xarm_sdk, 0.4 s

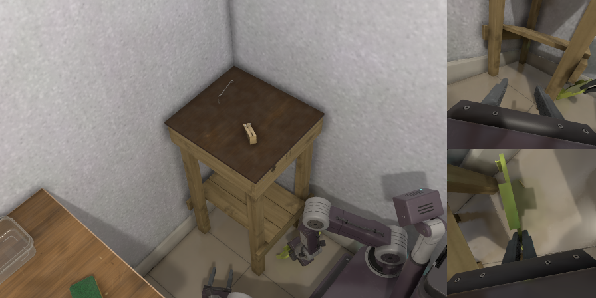R 406 -109 126, 41 -18 -89, -87 20 -45, 7. L 554 169 188, 51 -81 -31, -85 -53 0, 60. Camera -143 733 2053, 47 -43 -77, -74 -66 -8
right.set_servo_cartesian([405.6, -109.2, 125.5, -153.5, -4.5, -104.9])
right.set_gripper_position(57)
left.set_servo_cartesian([553.7, 169.3, 188.2, 179.8, -72.2, -57.6])
left.set_gripper_position(462)

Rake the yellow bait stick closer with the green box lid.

right.set_servo_cartesian([395.5, -119.4, 131.2, -158.5, -4.8, -104.4])
right.set_gripper_position(42)
